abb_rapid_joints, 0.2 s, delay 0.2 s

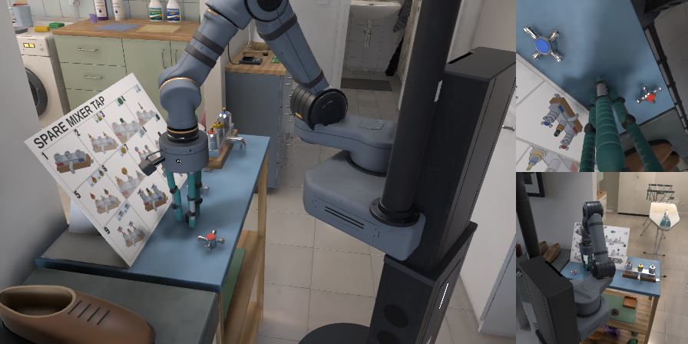R joints -17 -50 25 118 -11 42 109, 334 346 16, 0 0 -100, -79 -62 -1, 31. Torso joints 737. Base. Camera -286 796 563, 58 -64 -50, -73 -68 2
MoveAbsJ [-17.3,-50.3,25.5,118.1,-10.9,41.9,108.7], vmax, fine, tool0;
g_MoveTo 30.8;
Set_torso [736.9];
Set_base [0.0,0.0,0.0];

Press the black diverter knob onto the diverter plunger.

g_MoveTo 11.7;
